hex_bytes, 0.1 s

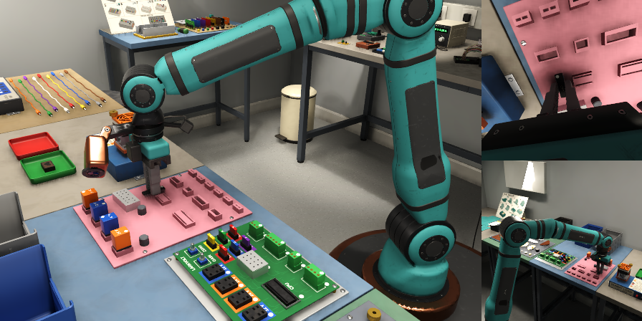R -194 494 858, 0 100 0, 55 0 -83, 14. Camera 512, 0 45 89, 100 0 0

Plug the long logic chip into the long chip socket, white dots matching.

80381179A800800800FFF
